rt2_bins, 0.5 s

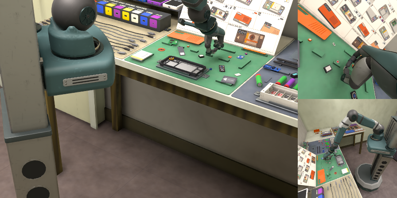R 613 299 21, 5 2 -100, 89 46 5, 1, tips 17 35 106, 18 57 108, 7 44 64. Base. Camera -99 -1131 767, 26 82 -51, 95 -30 0

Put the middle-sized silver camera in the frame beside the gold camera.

0 53 130 133 141 105 142 255 128 128 128 128 128 128 128 128 128 128 128 128
